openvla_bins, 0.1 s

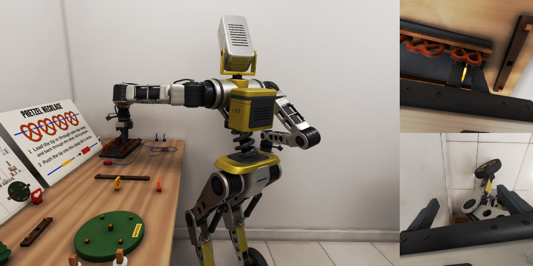R 378 214 1302, -2 96 28, 27 27 -92, 110. L -430 45 1262, -5 96 27, 11 -27 96, 18. Base. Camera 1208, 4 -96 -27

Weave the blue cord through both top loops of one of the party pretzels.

128 128 128 128 128 128 255 128 128 128 128 128 128 43 128 128 128
